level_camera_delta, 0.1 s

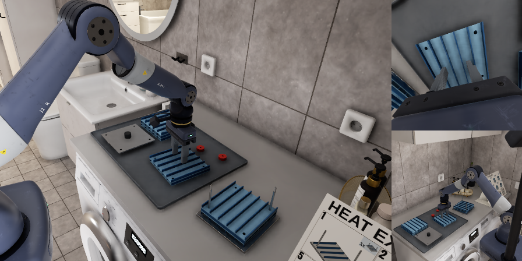R -23 566 785, -1 100 -1, -56 0 83, 48. Base. Camera 618, 3 51 86, 100 -5 0

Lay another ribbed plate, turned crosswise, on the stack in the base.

R500513500500500500500 B500500500
